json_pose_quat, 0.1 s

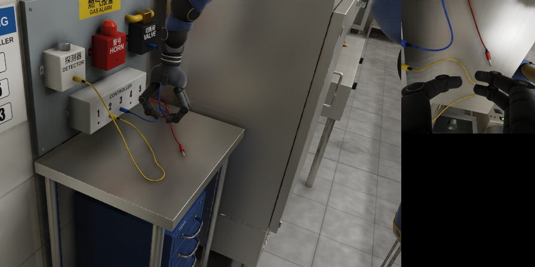R 178 -893 120, 11 8 -99, -64 77 0, 23, tips 0 -23 159, 15 22 160, -15 22 160. Base. Camera 818 -37 701, -60 -63 -50, -77 62 13
{"arm": {"position": [0.178, -0.893, 0.120], "rotation": [0.065, -0.338, 0.938, 0.021], "gripper": 0.023, "thumb": [0.000, -0.023, 0.159], "index": [0.015, 0.022, 0.160], "middle": [-0.015, 0.022, 0.160]}, "base": [0.000, 0.000, 0.000]}

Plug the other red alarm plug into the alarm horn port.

{"arm": {"position": [0.147, -0.886, 0.087], "rotation": [0.059, -0.458, 0.886, 0.026], "thumb": [0.000, -0.024, 0.159], "middle": [-0.015, 0.023, 0.160]}}
